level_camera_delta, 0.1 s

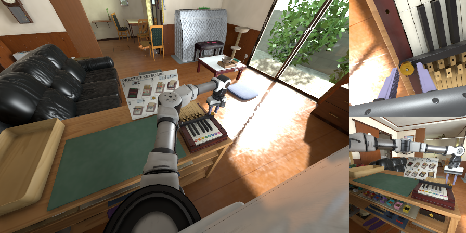R 258 550 574, -1 100 0, -96 0 -27, 36. Base. Camera 660, 0 72 69, 100 0 0

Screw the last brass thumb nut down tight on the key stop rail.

R481485502500499500500 B500500500
